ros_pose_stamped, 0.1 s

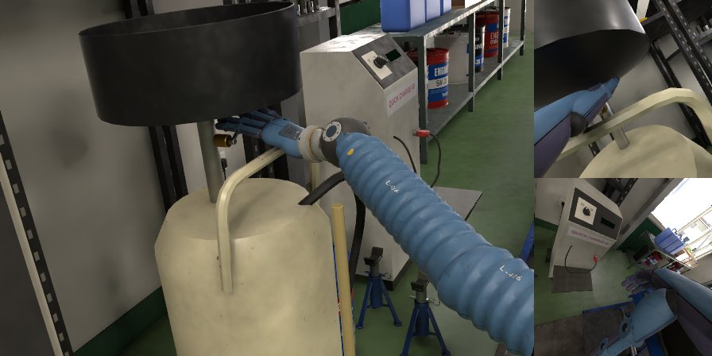R 818 -47 985, 0 0 -100, 100 -1 0, 116, tips 15 -27 139, 23 111 142, 6 111 142, -11 111 137. L 500 854 843, 68 21 -71, -49 -58 -65, 33, tips 62 -120 84, 28 -163 107, -1 -173 117, -18 -163 112. Camera -553 1058 1223, 92 -17 -36, -22 -97 -12
right_pose: {position: {x: 0.8182, y: -0.0469, z: 0.9852}, orientation: {x: 0.710, y: 0.704, z: 0.000, w: 0.001}}
right_gripper: {position: 0.1162}
right_thumb: {thumb_x: 0.0151, thumb_y: -0.0270, thumb_z: 0.1387}
right_index: {index_x: 0.0230, index_y: 0.1107, index_z: 0.1422}
right_middle: {middle_x: 0.0060, middle_y: 0.1110, middle_z: 0.1421}
right_ring: {ring_x: -0.0105, ring_y: 0.1115, ring_z: 0.1375}
left_pose: {position: {x: 0.4995, y: 0.8536, z: 0.8427}, orientation: {x: -0.842, y: 0.380, z: -0.286, w: 0.255}}
left_gripper: {position: 0.0329}
left_thumb: {thumb_x: 0.0616, thumb_y: -0.1201, thumb_z: 0.0839}
left_index: {index_x: 0.0284, index_y: -0.1632, index_z: 0.1073}
left_middle: {middle_x: -0.0006, middle_y: -0.1728, middle_z: 0.1174}
left_ring: {ring_x: -0.0184, ring_y: -0.1629, ring_z: 0.1122}

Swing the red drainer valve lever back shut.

right_pose: {position: {x: 0.8157, y: -0.0514, z: 0.9867}, orientation: {x: 0.709, y: 0.706, z: 0.000, w: 0.000}}
left_pose: {position: {x: 0.4922, y: 0.8567, z: 0.8393}, orientation: {x: -0.843, y: 0.382, z: -0.278, w: 0.256}}
left_gripper: {position: 0.0300}
left_thumb: {thumb_x: 0.0615, thumb_y: -0.1201, thumb_z: 0.0838}
left_index: {index_x: 0.0355, index_y: -0.1580, index_z: 0.1137}
left_middle: {middle_x: 0.0038, middle_y: -0.1723, middle_z: 0.1177}
left_ring: {ring_x: -0.0186, ring_y: -0.1627, ring_z: 0.1125}
